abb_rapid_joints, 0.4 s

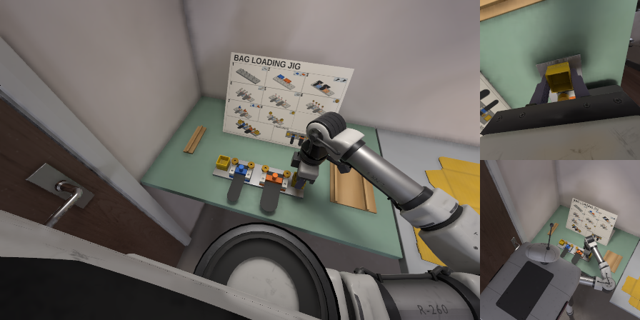R joints 81 88 -86 133 -88 94 -36, 576 -87 862, -1 0 -100, -100 2 1, 39. Torso joints 588. Base. Camera 241 20 1370, 57 16 -81, 27 -96 0
MoveAbsJ [80.9,88.4,-86.1,133.3,-88.1,94.4,-36.4], vmax, fine, tool0;
g_MoveTo 39.0;
Set_torso [587.6];
Set_base [0.0,0.0,0.0];

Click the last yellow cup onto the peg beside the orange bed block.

MoveAbsJ [81.0,88.1,-86.8,133.5,-88.8,94.0,-36.4], vmax, fine, tool0;
g_MoveTo 0.1;
Set_base [0.0,0.1,0.0];
